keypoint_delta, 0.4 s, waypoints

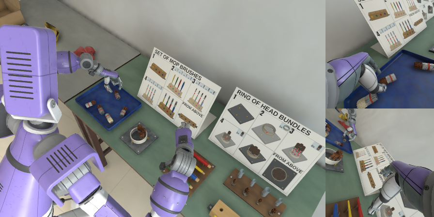R 93 891 546, 25 88 40, -11 -39 92, 96, tips 15 -12 123, 21 106 124, 4 106 125, -13 107 122. L -266 1018 961, 12 95 -27, -91 0 -42, 22, tips 15 -21 124, 15 -72 125, 6 -44 74, -10 -40 66. Base. Camera 1062, 0 78 63, 100 0 0

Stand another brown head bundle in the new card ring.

R500500500t500500500i500500500r500500500 L500521500496500498504500502t500500500i500500500m500500499r500500500
